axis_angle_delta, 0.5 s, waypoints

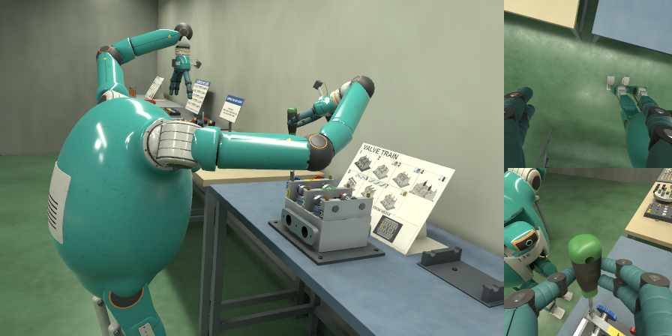R 468 -129 1225, -34 78 -52, 92 40 1, 25, tips 0 -22 145, 12 21 146, -12 19 146. L 337 430 1255, 0 0 -100, 0 -100 0, 126, tips 0 75 145, 12 -74 147, -12 -74 147. Base. Camera -417 -1158 1400, 56 79 -24, 82 -56 7

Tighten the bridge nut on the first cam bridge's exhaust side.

right position: 0.3 -0.2 0.0; rotation: -0.03 0.00 -1.00 13.5; gripper: 1.0; thumb: 0.0 2.7 -1.2; index: 0.0 -2.2 -0.9; middle: 0.0 -2.0 -0.8
left position: 0.0 0.0 0.1
base: 0.0 0.0 0.0
